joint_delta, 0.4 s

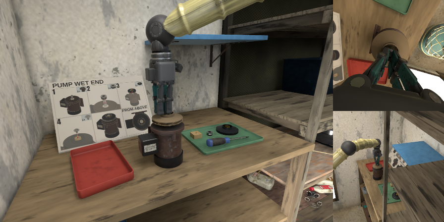R joints 130 6 39 74 145 69 137, 864 8 199, 0 0 -100, -99 17 0, 9. Torso joints 528. Camera 392 316 365, 79 -54 -30, -57 -82 -3

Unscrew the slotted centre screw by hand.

R492515526508472508394496
